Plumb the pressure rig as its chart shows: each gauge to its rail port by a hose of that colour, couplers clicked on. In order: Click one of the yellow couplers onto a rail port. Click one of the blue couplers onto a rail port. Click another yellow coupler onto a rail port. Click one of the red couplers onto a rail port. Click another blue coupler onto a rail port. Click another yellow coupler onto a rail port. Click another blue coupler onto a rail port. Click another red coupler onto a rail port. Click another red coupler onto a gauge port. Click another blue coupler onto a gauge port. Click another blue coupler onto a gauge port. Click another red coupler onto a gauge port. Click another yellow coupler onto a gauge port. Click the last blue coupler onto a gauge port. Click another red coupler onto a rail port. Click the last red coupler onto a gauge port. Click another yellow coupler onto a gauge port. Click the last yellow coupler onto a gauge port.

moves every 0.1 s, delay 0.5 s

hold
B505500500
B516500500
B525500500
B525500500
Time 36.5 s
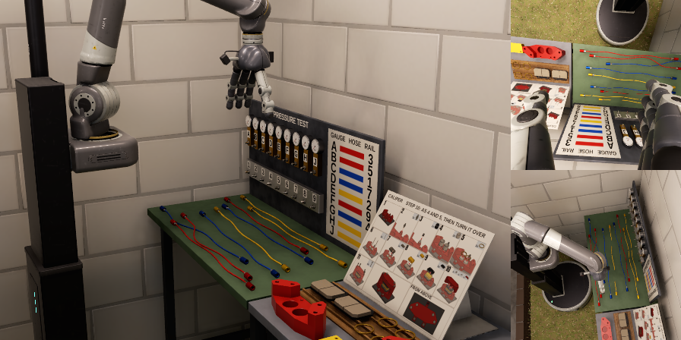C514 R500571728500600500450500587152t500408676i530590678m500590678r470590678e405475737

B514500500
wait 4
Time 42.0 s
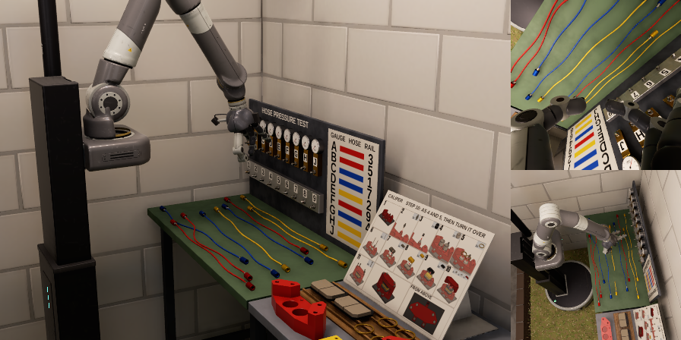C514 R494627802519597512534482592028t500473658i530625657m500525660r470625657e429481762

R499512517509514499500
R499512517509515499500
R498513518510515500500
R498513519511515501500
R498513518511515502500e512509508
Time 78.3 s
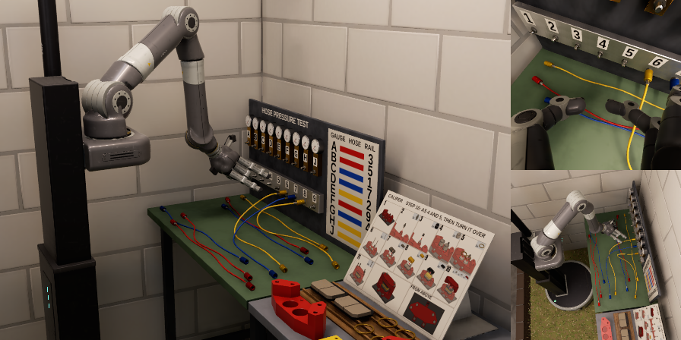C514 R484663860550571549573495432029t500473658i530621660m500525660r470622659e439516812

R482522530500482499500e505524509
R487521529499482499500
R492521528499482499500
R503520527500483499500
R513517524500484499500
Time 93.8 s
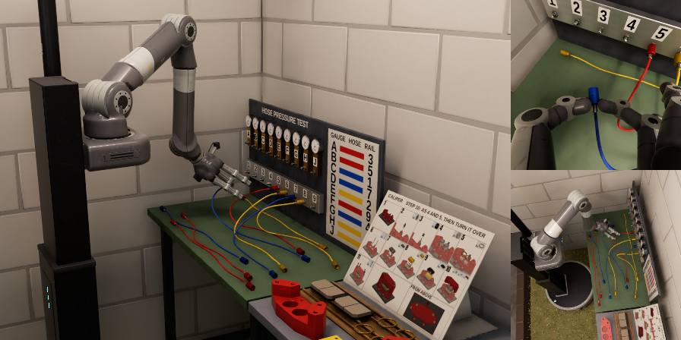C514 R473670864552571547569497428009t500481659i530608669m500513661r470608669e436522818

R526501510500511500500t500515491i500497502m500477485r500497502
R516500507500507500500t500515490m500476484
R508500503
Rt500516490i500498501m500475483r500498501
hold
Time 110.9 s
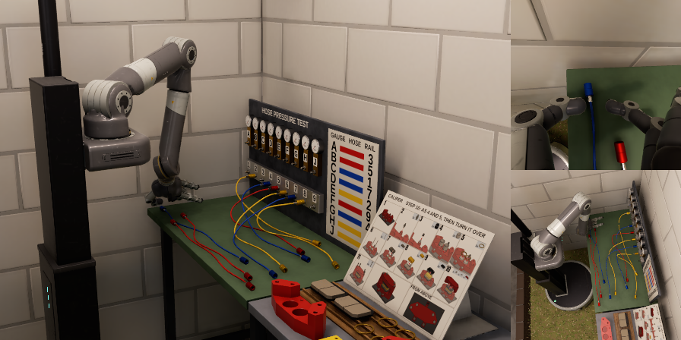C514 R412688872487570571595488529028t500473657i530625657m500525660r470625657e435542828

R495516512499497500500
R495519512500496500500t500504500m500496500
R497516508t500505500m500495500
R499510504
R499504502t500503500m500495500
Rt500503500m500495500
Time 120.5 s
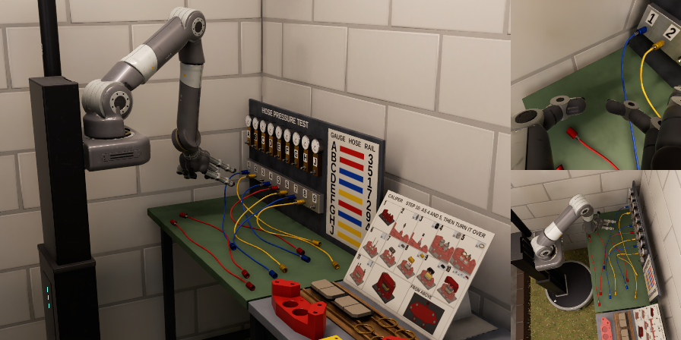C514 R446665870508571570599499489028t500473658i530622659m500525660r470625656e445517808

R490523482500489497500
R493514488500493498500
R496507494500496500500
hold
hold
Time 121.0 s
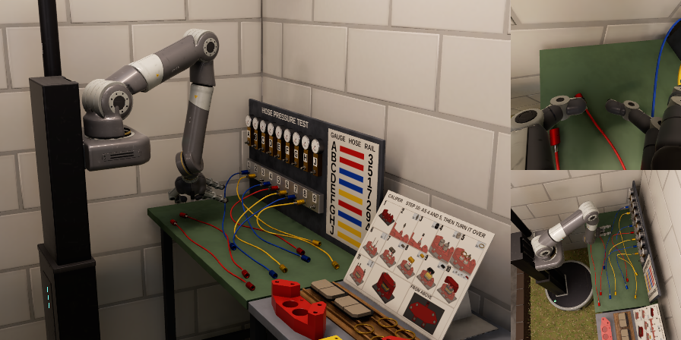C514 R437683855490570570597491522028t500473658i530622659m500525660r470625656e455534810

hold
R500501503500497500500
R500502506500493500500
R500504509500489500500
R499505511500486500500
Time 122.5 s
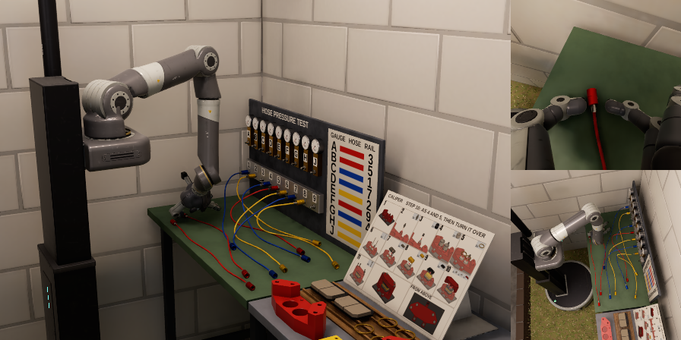C514 R433695858464571561579489561027t500474658i530622659m500524660r470625656e454547817

Rt500504500m500495500
Rt500504500m500495500
Rt500502498i500503498m500495497r500497502
Ri500501499r500495504
R500500500t500502497r500495505
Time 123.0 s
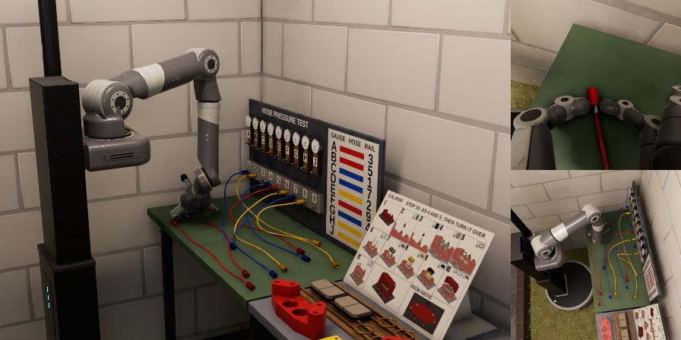C514 R432697858464571561579489561013t500480658i530621660m500516660r470625656e454550817

R500495500t500505498i500498502m500494498
R499488499t500505498i500496503m500494498r500495504
R496477498500503500500t500506497m500493497r500498502
R491468496500506501500i500498502m500492496r500499501e493469495
R486464494500510501500t500506497i500496503m500491495r500497502e490465494
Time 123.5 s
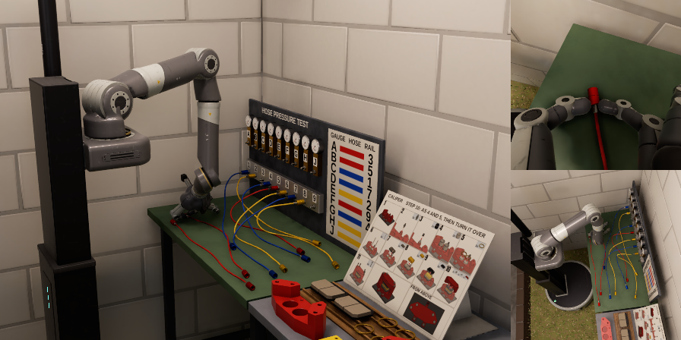C514 R432697858464571561579489561010t500480658i530622659m500514660r470622659e454550817

R482464492500513501500m500490495r500499500e490465492
R483467493500516501500t500507497i500498502m500489494e490469492
R488471495500517501500i500498502m500488494r500497502e488474494
R496478498499517501500
R503483502500517501500t500508496i500501499m500487493r500494504
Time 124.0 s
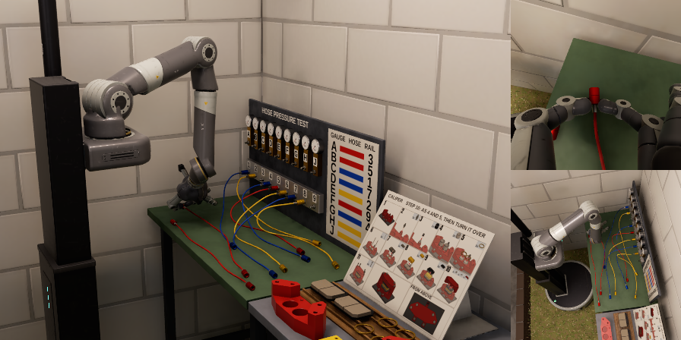C514 R431688857466571562582489557009t500481658i530618662m500514660r470619662e452540815

R510488506501517501500t500509495m500486492r500496503
R517491508500517501500
R522493510500517501500t500510494i500502498m500484491r500498502
R524496512501517501500
R526498513500517501500t500511494i500502498m500483490r500497502e494498504
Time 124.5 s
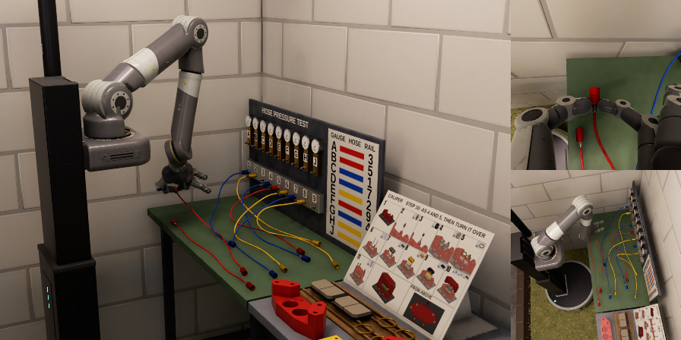C514 R425670854488571569596491526009t500481659i530615666m500513661r470614665e446523811

R527498513500517501500e491497506
R526497513500517500500t500512493i500504497m500482489r500499500
R527497514500518500500t500513493m500481488r500498501
R527497514500518501500
R527497514500517501500t500514492i500503497m500479487r500497501
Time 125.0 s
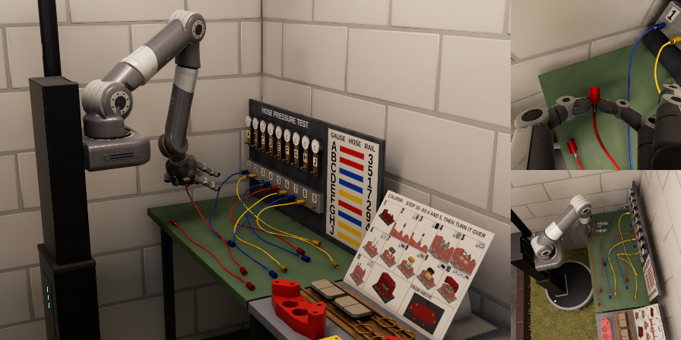C514 R436666860510571570600493493009t500481659i530611668m500513661r470610668e444519810

R527497514500517500500
R527497514500518500500t500514491i500502498m500478486r500498501
R527497514500518500500
R527497514500517500500t500515490i500504497m500477484r500498502
R528498514500517501500e482502513
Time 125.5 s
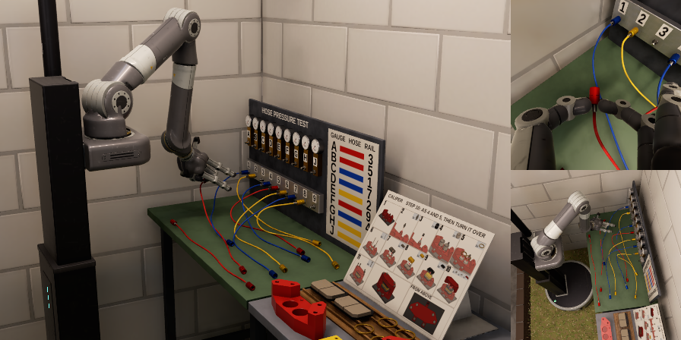C514 R450665867528571564593496464009t500481659i530611668m500513661r470607670e440518812

R528498514500518501500t500516490m500475483r500497502e480504515
R527499515500518500500
R528502515499517500500t500517489i500504497m500474482r500497501
R528506515499517500500
R528509515500517500500t500518488i500503498m500473481r500498501
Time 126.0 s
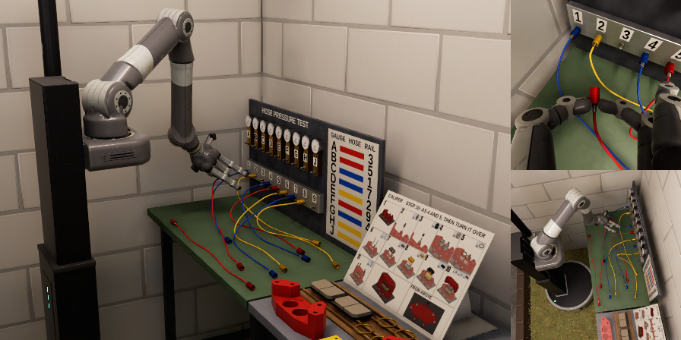C514 R465664875547572552576497435009t500481659i530607671m500513661r470605671e434518816

R527513514501517500500
R525515513501515500500i500503498m500472480r500498501
R519513510500511500500
R513509505500507500500t500519487i500501499m500471478r500497501
R506504502500504500500t500521486m500469478r500497501
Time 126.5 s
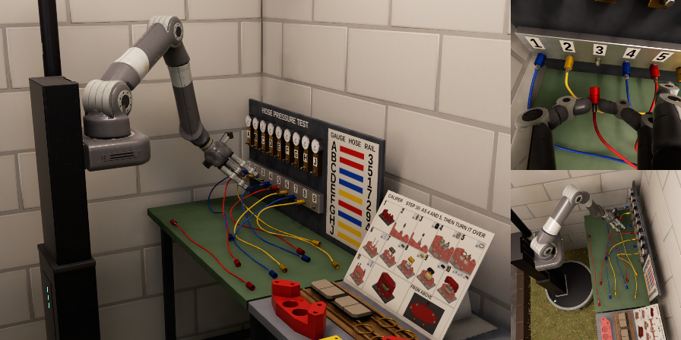C514 R483665884561573532547499412008t500482659i530607671m500513661r470600674e424523825

R501501500
hold
hold
R502499500500496500500i500504498m500468477r500499501
R503499500500492500500
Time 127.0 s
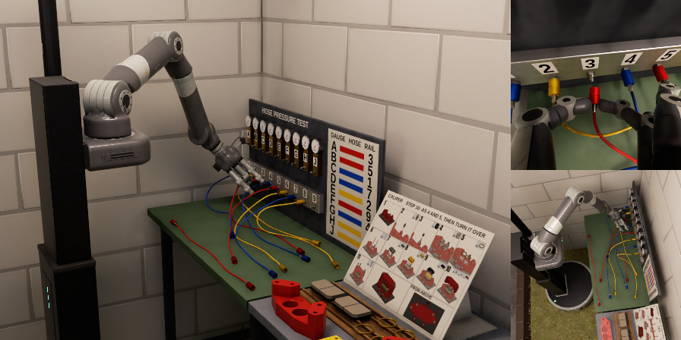C514 R493672890566573518527500404008t500481659i530607671m500513661r470597675e423537832

R504499500500491500500
R503500500501492501500
R504500501501495501500t500522485i500498501
R505500502
R507500503
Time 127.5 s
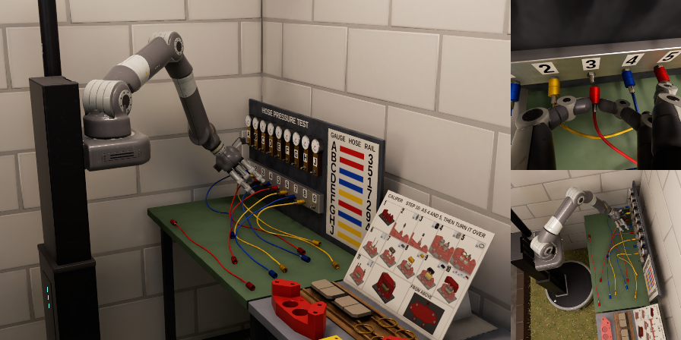C514 R494672890565573520530500405008t500482659i530606672m500513661r470596676e423537832

R508500503i500497502m500468476
R509499504
R512499505
R514499506t500521486i500500499
R517499507
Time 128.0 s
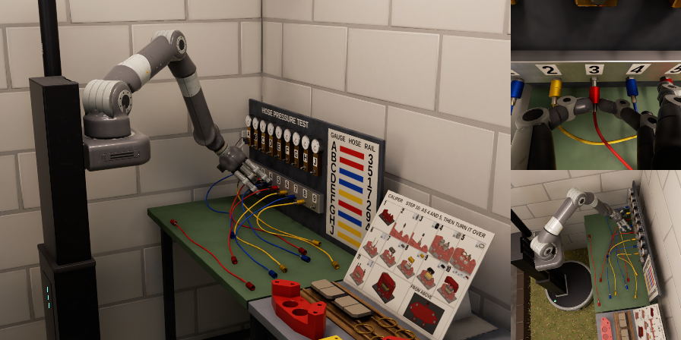C514 R496672891562573527540500408008t500482659i530606671m500513662r470595676e426536830

R517499507500500499500i500500499
R514499506i500495502
R508500503i500493503
R505500502i500493503
R504501501
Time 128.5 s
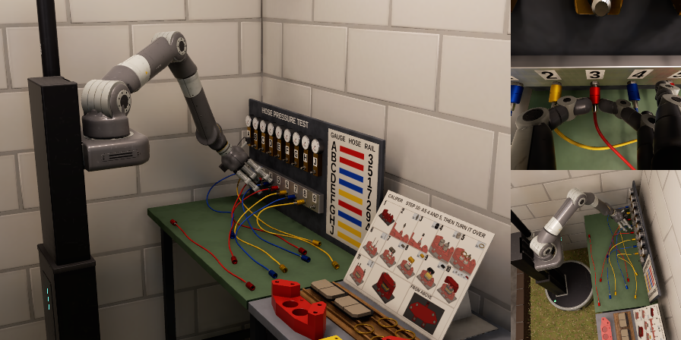C514 R498672892562574527540501408009t500482659i530603673m500514661r470595676e427537830

hold
hold
R501501499
R498501498t500516490m500474483
R498501498t500506497m500490495
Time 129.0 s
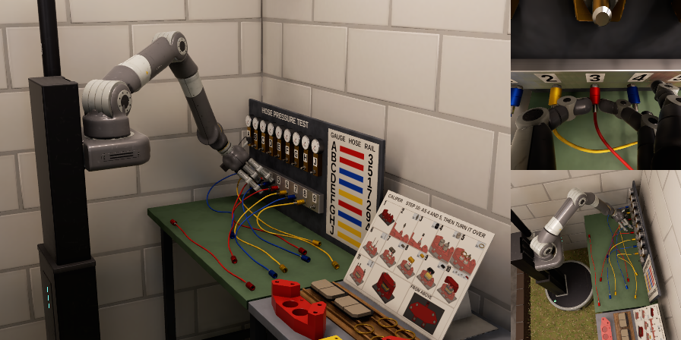C514 R499671893562574527540500408009t500482659i530596675m500514661r470595676e427537830

Rt500499500m500501500
R499500499t500498500m500502500
R499499499t500496500m500504500
R498496498t500495500m500506500
R495492497t500491499i500514493m500511499r500514492
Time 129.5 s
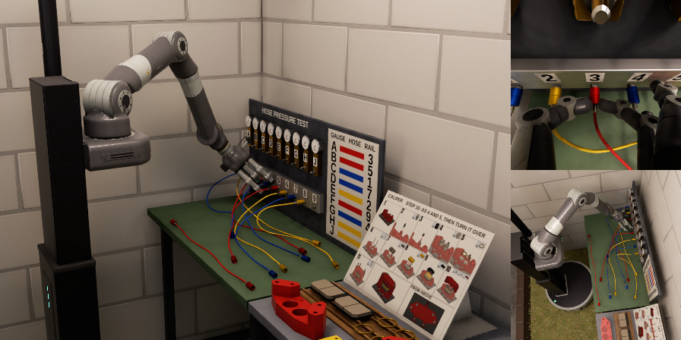C514 R499671892562573527540500408008t500482659i530595676m500513662r470595676e427537830

R489486495500502500500t500494499i500517491m500509499r500520489
R483480492500505500500t500496499i500520488m500506499r500520488
R478477485499509500500i500516489m500502499r500517488
R476479479499512500500i500513490r500511491
R481487472498515500500r500508493
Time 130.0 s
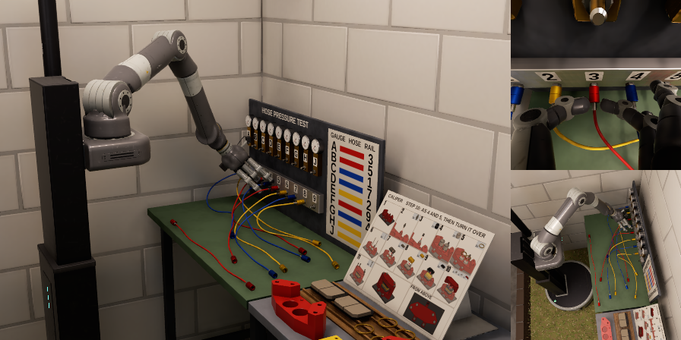C514 R498671892562573527540500408014t500479659i530595676m500517662r470595676e426536830

R486495466498518500500
R491503462498519500500i500502498r500502498
R494507460498518500500
R496510458498518500500
R497511457498518501500
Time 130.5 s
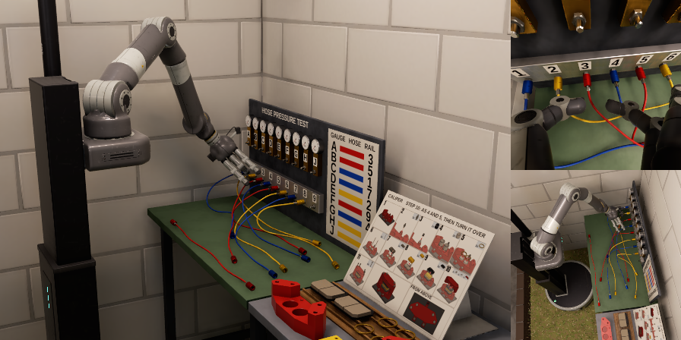C514 R488660885565573519528500404029t500473658i530620661m500525660r470620661e418525828

R497512458498518501500
R497511458498518500500
R498511458498518500500
R498511458498518501500
R498511457498518501500
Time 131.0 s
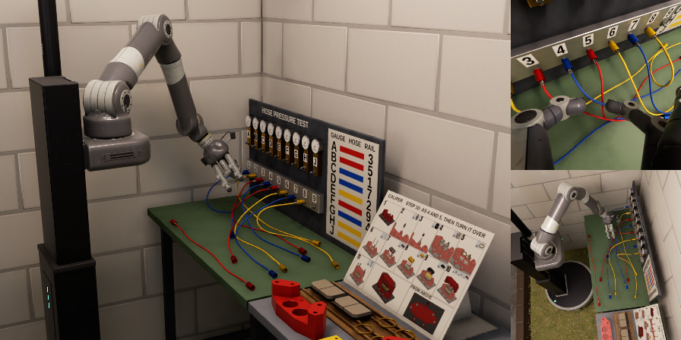C514 R484662861567574493492498400029t500473658i530624657m500525660r470624657e415523828

R498511458498518501500
R498511458498518501500
R498511458499518501500
R498510458499518500500
R498510458498518500500
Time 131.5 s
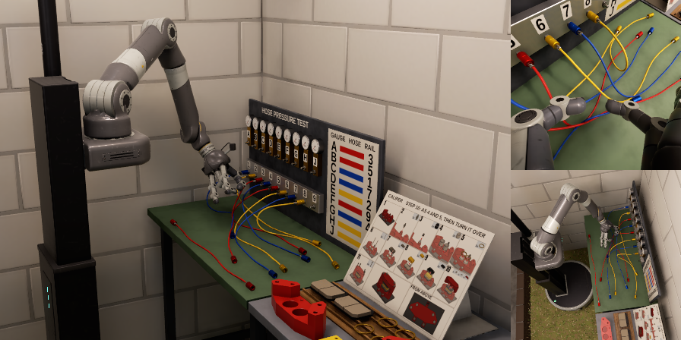C514 R483668837560574469459495409029t500473658i530624657m500525660r470624657e419526828

R498511458498517501500
R499511458499517501500
R499510458499518501500
R498510457499518501500
R498511458499517501500e535509479
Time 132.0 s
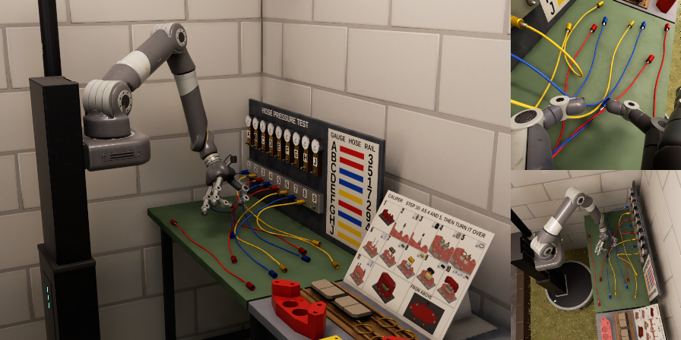C514 R482674813545573449430493428029t500473658i530624657m500525660r470624657e427530827

R498511458498517501500e539509474
R499510457499518501500e539509470
R499510458499517501500e535508470
R499510459499516501500e535509466
R498510463499515501500e531510467
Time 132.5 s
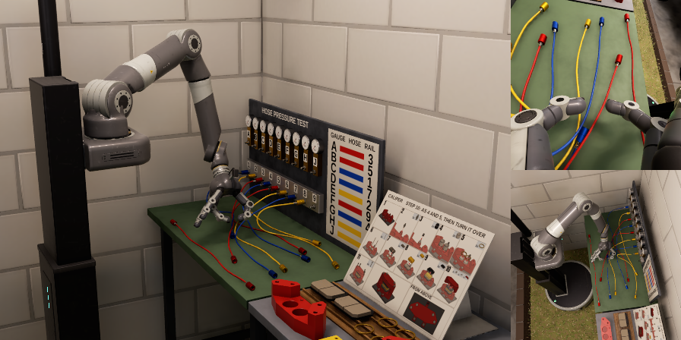C514 R482680789524573436411491456029t500473658i530624657m500525660r470624657e439535823

R499507472499512500500e521508476
R499504482500508500500e514505482
R499502491e508502489
hold
hold
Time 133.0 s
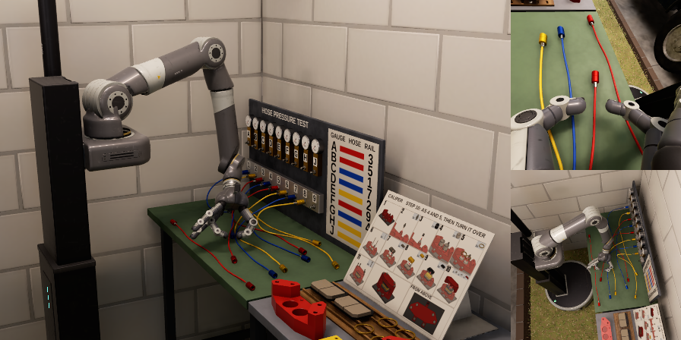C514 R481686765501571430401489487029t500473658i530624657m500525660r470624657e460540807

hold
R501505496499499500500
R502510490
R502515487499499500500
R502519487500498500500t500504500m500496500
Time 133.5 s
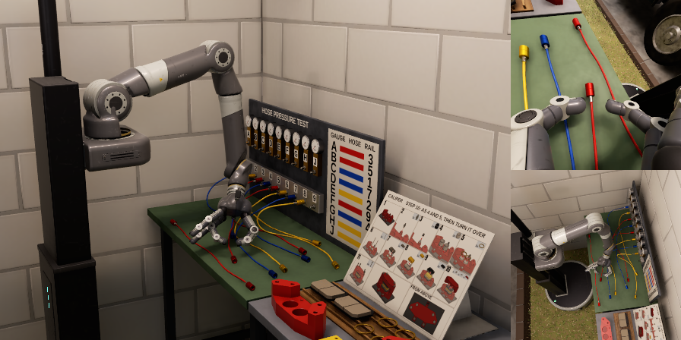C514 R481688758494571430401489497029t500473658i530624657m500525660r470624657e468542799

R501516492t500505500m500495500
R500510496t500505500m500495500
Rt500504500m500495500
R500501499t500503500m500495500
Rt500503500m500495500
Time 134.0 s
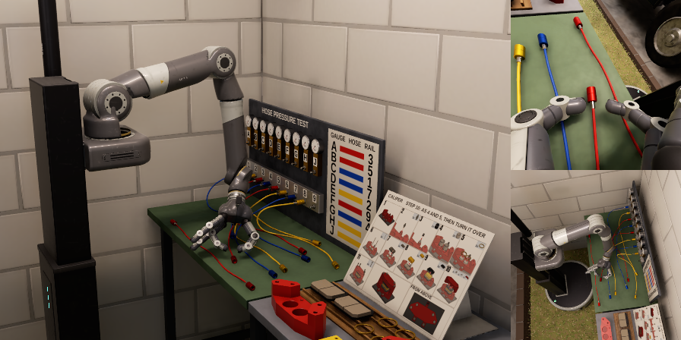C514 R482694754495570428401488496029t500473658i530624657m500525660r470624657e469547799

Rt500503500m500495500
Rt500504500m500495500
Rt500504499m500495500
Rt500502498i500499501m500495497r500500501
Ri500497503r500497503
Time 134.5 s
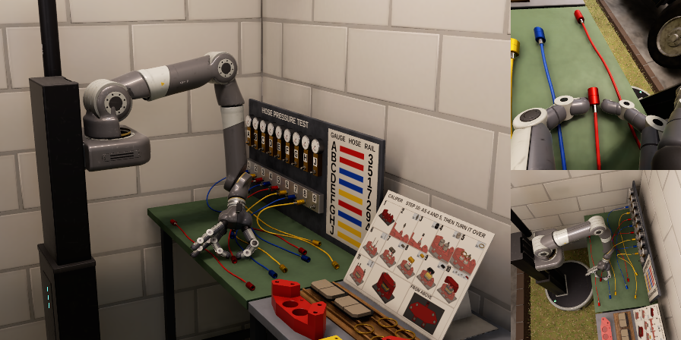C514 R482697752496570429401489495015t500479658i530624657m500517660r470624657e470551799

R500499500t500504497i500495504m500493496r500495504
R500494500i500495504r500494505
R500488502500499500500t500505498r500495504
R499480509500497500500i500496503m500493497r500496503
R498474519501494499500t500506497i500496503m500492496r500496503
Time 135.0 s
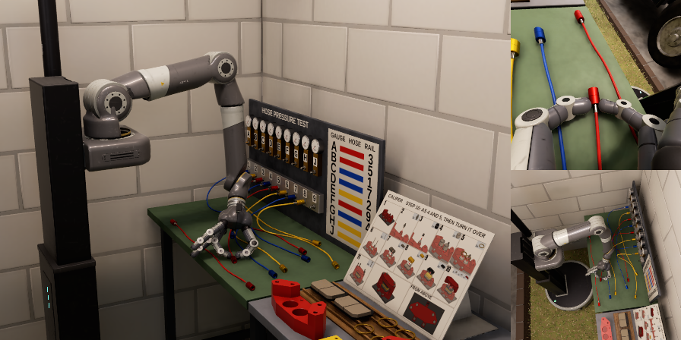C514 R482697753496570429401489494010t500481659i530624657m500514660r470625657e470551799

R497474531502490498500
R496476541502487498500t500507497i500497502m500490495r500497502
R496479546502485498500t500507496i500497502m500489494r500497502
R496481548503484498500
R496482548503485498500t500508496i500497502m500487494r500498502
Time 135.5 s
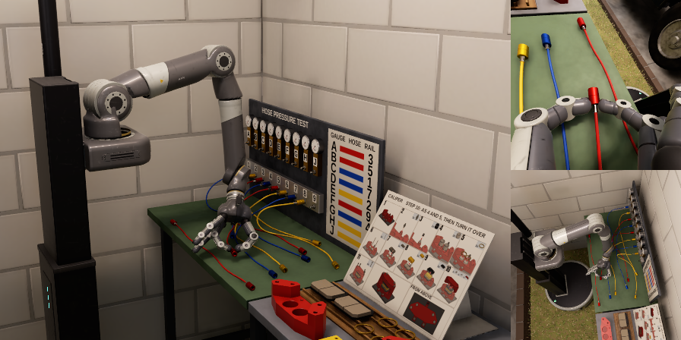C514 R482690755499570429401489491010t500481658i530618662m500514660r470617663e468546800

R495482548503485498500
R495482549503484497500t500509495i500497502m500486492r500498502
R496482549503484497500
R496482548503484498500t500510494i500498502m500485491r500498501e478484506
R496482548503484498500
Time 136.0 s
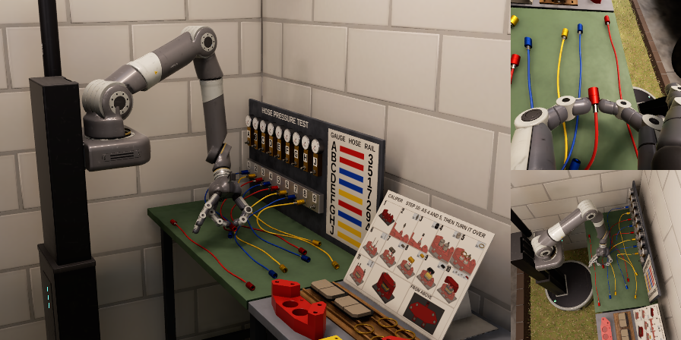C514 R479678779520574436407494464010t500481658i530613666m500514660r470613666e453531810

R497482547503484497500t500511494i500498502m500484490
R496482548504484497500t500511493i500497502m500483489r500497501
R496481548504484498500
R496482547503484498500t500512493i500499500m500481489r500497502
R497482547504484497500t500513492i500499500m500481488
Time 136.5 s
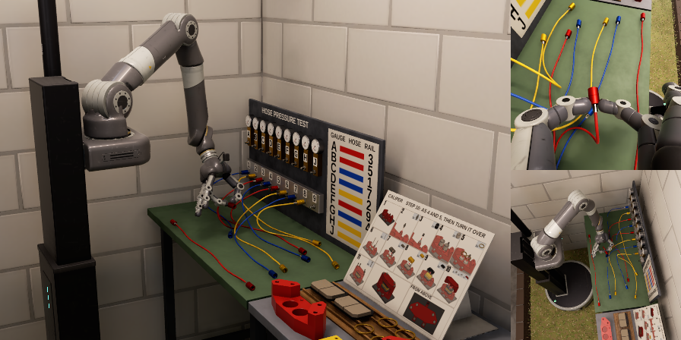C514 R476668807541576450422501437009t500481659i530611668m500513661r470610668e438521816

R496482548504484497500i500498501m500480488r500498502
R496481548504484497500
R497482547503484498500t500514491i500497502m500479486r500497501e492493498
R497482548503484498500e495494497
R498482547504484497500t500515491i500497501m500478486r500498501
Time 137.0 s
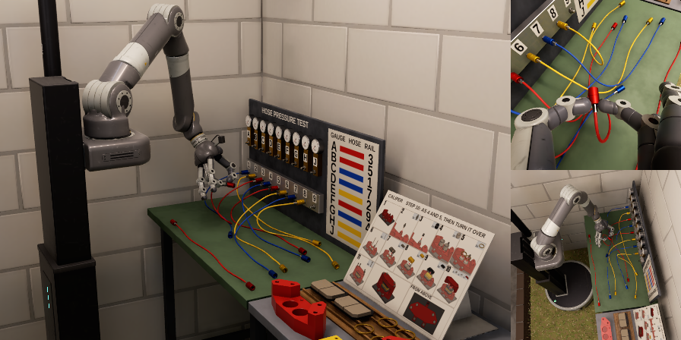C514 R474658834557577471446508417009t500481659i530607670m500513660r470607670e426514817

R497482547504483497500i500497501m500477485r500498501
R497483547504484498500t500516490i500498501m500476484
R500486547504485498500
R503488547504485499500t500517489i500498501m500475483r500498501
R506492546504486499500
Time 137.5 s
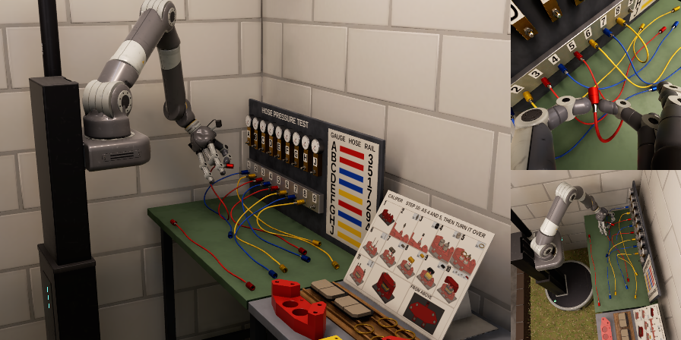C514 R471648859565576492471515405009t500481659i530605671m500513660r470604672e420510817

R509496544504487499500t500518488i500497501m500474482r500497502
R512500542503488500500
R514503541503489501500i500498501m500473481r500497502
R515504538503490501500
R514504534503491501500t500519487i500498502m500472480r500498501
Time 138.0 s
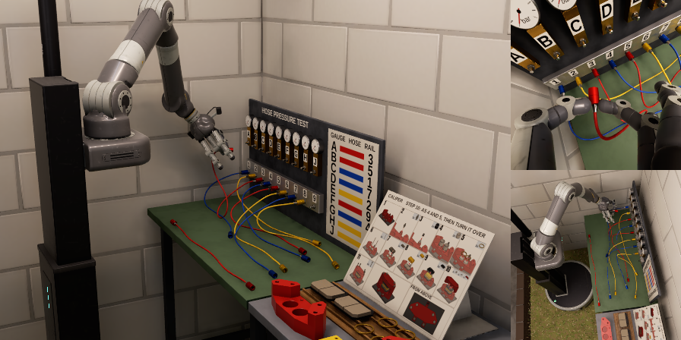C514 R470640886566573517501522402009t500481659i530602673m500513660r470602673e418509817

R510504526503493501500
R507502517502496501500t500520487i500497501m500471479r500497501
R504501507501498500500
hold
hold
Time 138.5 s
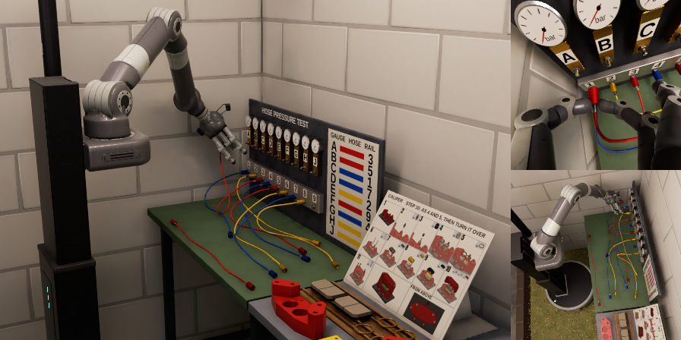C514 R476639911561572534522526406009t500481659i530598674m500513660r470598675e424517821

hold
R503500500501497500500
R505500500501494500500
R506500500501496500500
R506499501
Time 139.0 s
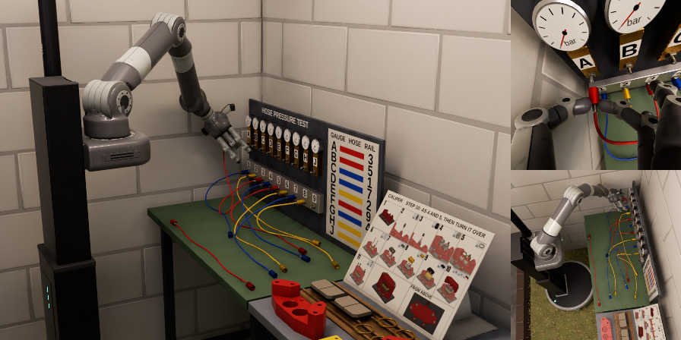C514 R478641919558571540528528408009t500481659i530595676m500513660r470595676e427522822

R506500503
R507500504
R509499504
R511499504
R513499505
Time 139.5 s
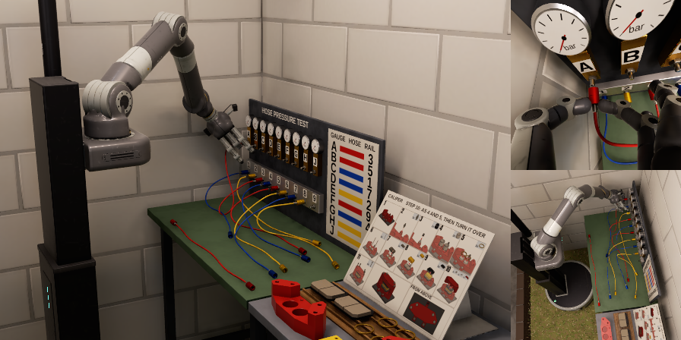C514 R480641919556570544533529410009t500481659i530595676m500513660r470595676e428521821

R515498506
R514498506
R511498504
R507499503
R503499501
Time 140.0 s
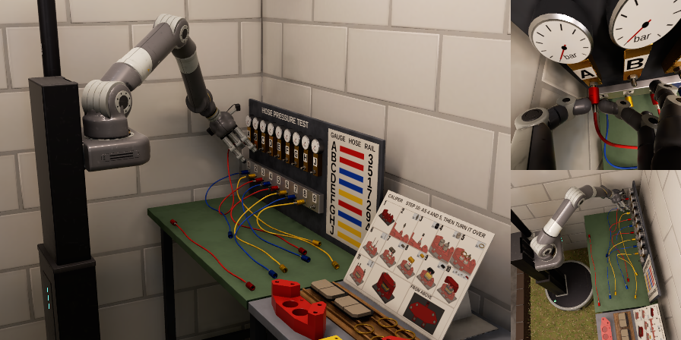C514 R483641921555571544533529410009t500481659i530595676m500514660r470595676e430523822

hold
hold
R501499499
R499499498t500515491i500500501m500477486
Rt500505497i500500501m500492496
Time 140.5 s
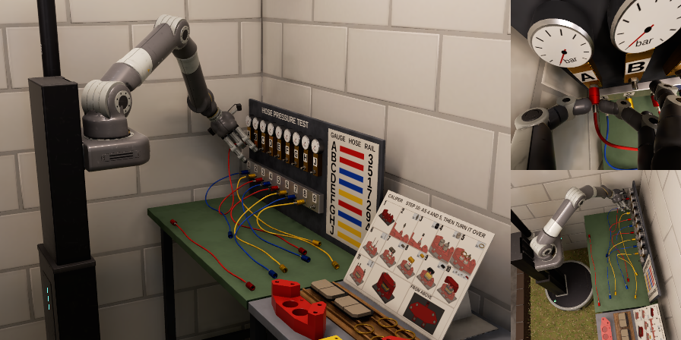C514 R484641922555571544533529410009t500481659i530595676m500514660r470595676e430524822

R500499499t500499500i500499500m500501500
Rt500498500i500499500m500503500
R500498499t500496500m500504500
R499496498t500495500m500505500
R496493496t500492499i500515492m500509500r500514493
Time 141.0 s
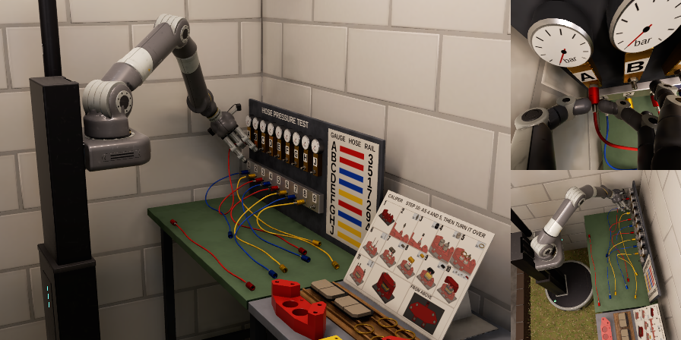C514 R484641922556570544533529410009t500481659i530595676m500513660r470595676e430523822

R491490489499503500500t500495499i500517491r500520489
R487487481499506500500i500521488r500522486
R485488471498510499500i500518488r500516489
R484491462497513499500i500513490r500511491e486482494
R484494459496516499500r500507494
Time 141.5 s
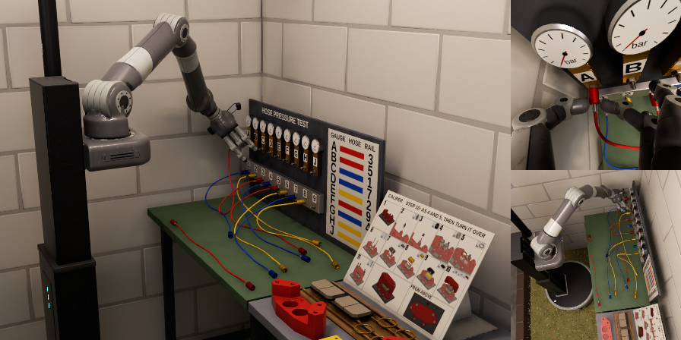C514 R484639921556570544533530410017t500477659i530595676m500517660r470595676e430522821

R485497458496518500500i500503497
R488501459496518500500i500505496r500505496
R491504462495518500500i500505496r500505496
R494507463495518501500
R496509465496518501500
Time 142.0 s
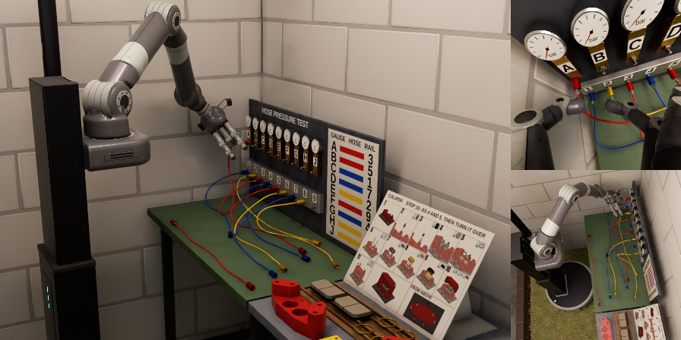C514 R477633905563571532518527405028t500473658i530622660m500524660r470622660e424513818

R499511467496518502500
R500513469496518502500
R502515469496518502500
R502515469496518502500
R502514469496517503500
